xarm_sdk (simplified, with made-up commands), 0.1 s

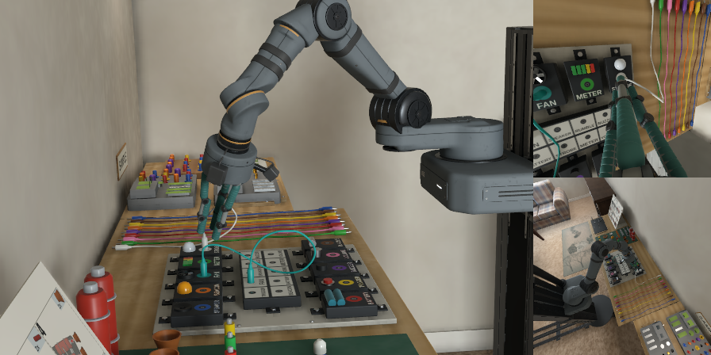R 632 102 80, 26 -32 -91, 58 -70 41, 23. Camera 596 1640 515, -5 -98 -21, -100 6 -3
arm.set_servo_cartesian([632.2, 102.0, 79.6, 155.7, 0.2, 39.6])
arm.set_gripper_position(152)

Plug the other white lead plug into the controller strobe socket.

arm.set_servo_cartesian([622.4, 111.1, 123.7, 156.8, 0.1, 38.1])
